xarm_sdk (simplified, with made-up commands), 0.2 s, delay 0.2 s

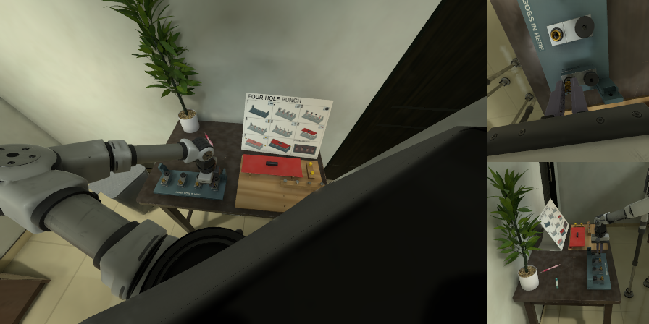R 617 -82 74, 0 0 -100, 83 -56 0, 11. Camera 235 -35 704, 53 -28 -80, -47 -88 0
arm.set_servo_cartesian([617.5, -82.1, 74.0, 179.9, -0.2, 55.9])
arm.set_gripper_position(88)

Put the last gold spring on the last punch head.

arm.set_servo_cartesian([616.8, -82.9, 65.1, 179.9, -0.2, 55.9])
arm.set_gripper_position(56)
